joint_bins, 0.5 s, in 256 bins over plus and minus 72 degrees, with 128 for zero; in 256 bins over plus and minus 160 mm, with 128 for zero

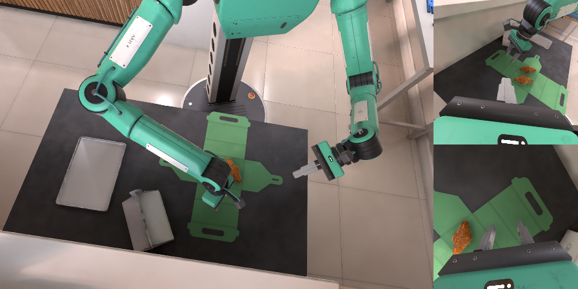R joints 65 45 -82 94 -114 68 6, 641 -227 70, 22 13 -97, 69 -72 6, 48. L joints 40 22 -36 96 -101 70 -39, 626 9 206, 13 -83 -54, -99 -16 2, 0. Torso joints 677. Base. Camera 767 -351 961, -34 16 -93, 20 97 9

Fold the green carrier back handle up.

135 114 126 89 144 136 75 90 126 112 124 99 126 115 106 0 128 128 128 128
